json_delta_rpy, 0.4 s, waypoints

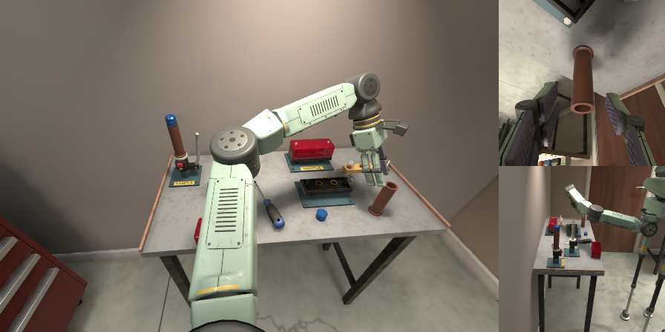R 550 -492 952, -47 -26 -84, 49 -87 -1, 55. Base. Camera 238 -23 1344, 74 -20 -65, -27 -96 0

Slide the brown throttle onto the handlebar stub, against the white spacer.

{"arm": {"position": {"x": -6.9, "y": -4.7, "z": -13.1}, "rotation": {"roll": -0.6, "pitch": -0.1, "yaw": 0.2}}}
